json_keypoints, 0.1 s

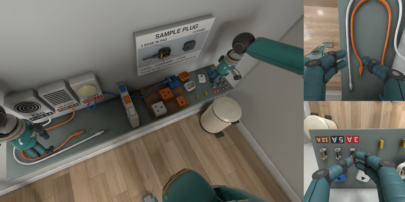R 503 -391 46, 0 -1 -100, -10 99 -1, 2, tips 0 -10 145, 12 9 147, -12 9 147. L 445 375 88, 0 0 -100, 100 5 0, 30, tips 0 24 146, 12 -23 147, -12 -23 147. Base. Camera 212 94 633, 43 -21 -88, -35 -93 5
{"right": {"points": [502.9, -390.7, 166.0, 504.5, -402.4, 46.0, 502.3, -380.6, 45.9], "thumb": [0.0, -10.0, 144.8], "index": [11.5, 8.9, 146.5], "middle": [-11.5, 9.0, 146.5]}, "left": {"points": [446.0, 375.5, 207.7, 470.3, 376.8, 87.6, 420.6, 374.0, 87.8], "thumb": [0.0, 24.0, 145.6], "index": [11.5, -23.2, 146.8], "middle": [-11.5, -22.6, 146.9]}, "base": [0.0, 0.0, 0.000]}

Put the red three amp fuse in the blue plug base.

{"right": {"points": [502.4, -366.2, 170.8, 509.2, -379.6, 51.4, 503.9, -360.4, 50.6], "thumb": [0.0, -6.2, 143.2], "index": [11.5, 5.0, 144.6], "middle": [-11.5, 5.6, 145.4]}, "left": {"points": [446.1, 375.9, 207.5, 470.6, 377.0, 87.4, 420.4, 374.3, 87.7], "thumb": [0.0, 23.7, 145.9], "index": [11.5, -23.3, 146.8], "middle": [-11.5, -23.4, 146.9]}}
